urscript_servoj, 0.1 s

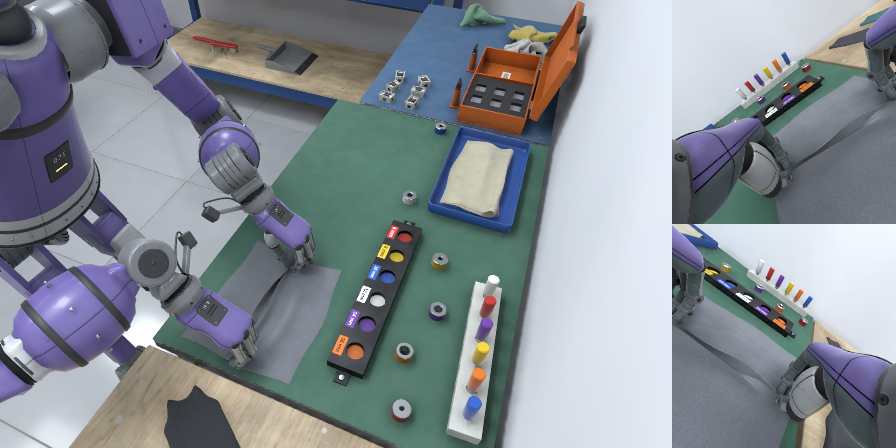R joints 63 42 -72 125 12 -83 75, 425 -93 15, 1 0 -100, 100 1 1, 1, tips 16 42 122, 20 57 124, 4 59 124, -13 56 122. L joints 35 28 -39 125 1 -87 47, 424 101 15, 1 0 -100, -100 -1 -1, 0, tips 16 -43 121, 21 -57 124, 4 -59 124, -13 -56 122. Torso joints 437. Base. Camera 736 -380 731, -28 62 -73, 91 40 0
servoj([1.0920, 0.7396, -1.2575, 2.1766, 0.2095, -1.4550, 1.3031]) # right
rq_move(253) # right
set_thumb([0.016, 0.042, 0.122]) # right
set_index([0.020, 0.057, 0.124]) # right
set_middle([0.004, 0.059, 0.124]) # right
set_ring([-0.013, 0.056, 0.122]) # right
servoj([0.6094, 0.4828, -0.6803, 2.1865, 0.0210, -1.5192, 0.8177]) # left
rq_move(255) # left
set_thumb([0.016, -0.043, 0.121]) # left
set_index([0.021, -0.057, 0.124]) # left
set_middle([0.004, -0.059, 0.124]) # left
set_ring([-0.013, -0.056, 0.122]) # left
set_torso([0.437])
set_base([0.000, 0.000, 0.0000])

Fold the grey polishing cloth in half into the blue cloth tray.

servoj([1.1166, 0.7454, -1.2670, 2.1968, 0.2244, -1.4707, 1.3138]) # right
rq_move(254) # right
set_thumb([0.016, 0.045, 0.121]) # right
set_index([0.020, 0.055, 0.123]) # right
servoj([0.6200, 0.4811, -0.6750, 2.2045, 0.0268, -1.5435, 0.8121]) # left
set_thumb([0.016, -0.045, 0.121]) # left
set_index([0.021, -0.055, 0.123]) # left
set_middle([0.004, -0.058, 0.124]) # left
